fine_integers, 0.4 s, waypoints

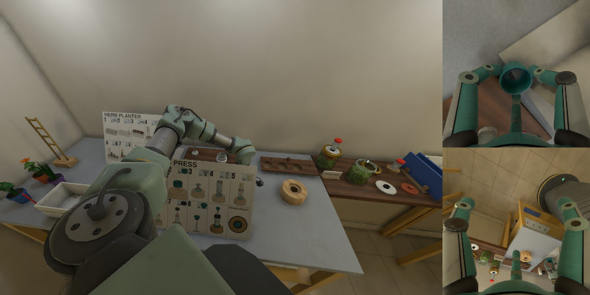R 447 -442 344, 0 0 -100, -53 85 0, 142, tips 0 -82 147, 71 41 147, -71 41 147. L 449 296 29, -15 -12 -98, -79 -58 19, 50, tips 0 32 146, 29 -17 146, -28 -17 146. Base. Head 44 40. Camera 88 61 673, 54 54 -65, 70 -71 0
44682,-44236,34407,-8734,30163,-57,14210,0,-8183,14668,7074,4083,14672,-7071,4081,14674,44858,29648,2904,26471,-13372,-1264,4996,0,3192,14613,2935,-1735,14648,-2838,-1669,14636,0,0,0,7759,6971

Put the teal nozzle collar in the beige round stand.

44723,-44272,34390,-8734,30162,-65,14210,0,-8180,14669,7068,4079,14675,-7068,4079,14675,54981,21948,11276,27639,-10630,-992,3531,0,1654,14086,932,-454,13846,-909,-586,13875,-7,7,0,7751,6971
